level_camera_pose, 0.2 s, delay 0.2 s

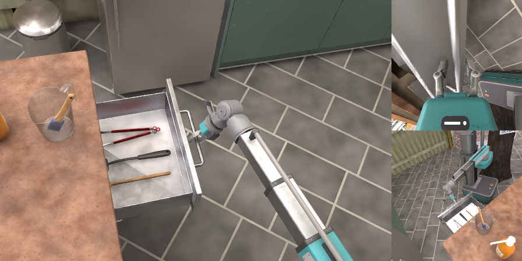R 129 1395 735, -49 86 -13, 84 51 21, 34. Camera 1504, 8 87 48, 100 -9 0
R532849434451586487584551521034

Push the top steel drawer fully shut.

R532849434451586487584551521000
